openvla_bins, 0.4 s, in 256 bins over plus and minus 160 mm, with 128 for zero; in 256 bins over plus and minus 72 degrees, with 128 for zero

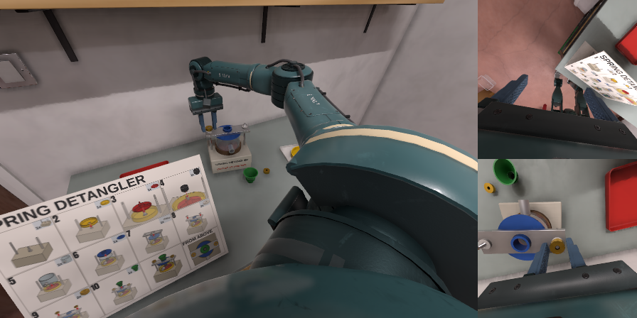R -116 -123 699, 0 75 66, -90 28 -33, 34. L -482 118 117, 0 75 66, 63 -52 58, 110. Base. Head -51 41. Camera 555, 0 -75 -66

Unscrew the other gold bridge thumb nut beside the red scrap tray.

128 128 128 128 190 183 79 128 128 128 128 128 128 255 128 128 128 128 128
